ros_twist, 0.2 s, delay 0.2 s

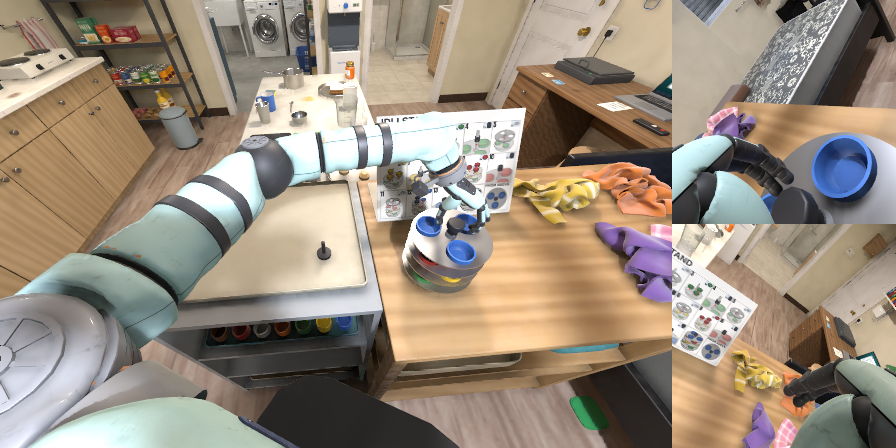R 393 -368 530, 0 0 -100, 100 0 0, 81, tips 13 -10 103, 18 89 104, 3 89 105. L 518 -71 177, 0 0 -100, -5 100 0, 52, tips 13 -7 104, 20 -71 105, 5 -71 105. Base. Head 22 45. Camera 101 28 577, 61 26 -74, 37 -93 -2

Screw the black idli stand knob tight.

right_twist: {linear: {x: 0.000, y: 0.000, z: 0.000}, angular: {x: 0.00, y: 0.00, z: 0.00}}
right_gripper: {position: 0.081}
right_thumb: {thumb_x: 0.000, thumb_y: 0.000, thumb_z: 0.000}
right_index: {index_x: 0.000, index_y: 0.000, index_z: 0.000}
right_middle: {middle_x: 0.000, middle_y: 0.000, middle_z: 0.000}
left_twist: {linear: {x: -0.056, y: 0.034, z: 0.124}, angular: {x: 0.00, y: 0.00, z: 0.00}}
left_gripper: {position: 0.062}
left_thumb: {thumb_x: -0.001, thumb_y: 0.039, thumb_z: 0.000}
left_index: {index_x: 0.000, index_y: -0.039, index_z: 0.000}
left_middle: {middle_x: 0.003, middle_y: -0.038, middle_z: 0.000}
cmd_vel: {linear: {x: 0.000, y: 0.000}, angular: {z: 0.00}}
head: {pan: 0.00, tilt: 0.00}
